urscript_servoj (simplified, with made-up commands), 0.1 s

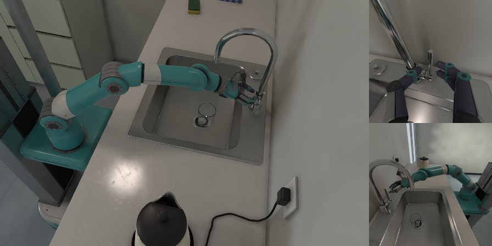R joints -16 46 51 -4 20 84, 741 195 1054, 88 25 -40, 28 -96 0, 26, tips 0 -23 122, 10 17 123, -10 17 123. Torso joints 452. Camera 607 -515 1791, -9 58 -81, 98 21 5
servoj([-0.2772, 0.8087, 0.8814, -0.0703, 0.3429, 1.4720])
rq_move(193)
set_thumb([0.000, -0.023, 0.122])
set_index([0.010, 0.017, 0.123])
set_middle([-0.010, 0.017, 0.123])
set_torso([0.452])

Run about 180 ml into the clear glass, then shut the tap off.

servoj([-0.2774, 0.8191, 0.8638, -0.0725, 0.3403, 1.4747])
rq_move(214)
set_thumb([0.000, -0.016, 0.120])
set_index([0.010, 0.013, 0.121])
set_middle([-0.010, 0.013, 0.122])
